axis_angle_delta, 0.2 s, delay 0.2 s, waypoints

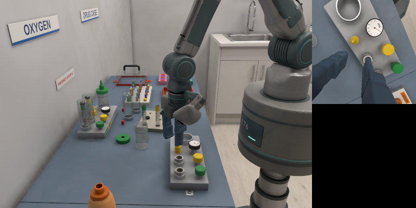R 486 85 109, -1 0 -100, -43 90 0, 36. Base. Camera 722 763 549, -22 -89 -40, -97 24 -2

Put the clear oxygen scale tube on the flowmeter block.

position: 1.4 -9.7 3.0; rotation: 0.09 0.03 1.00 4.2; gripper: 3.3
base: 0.1 -0.1 0.0
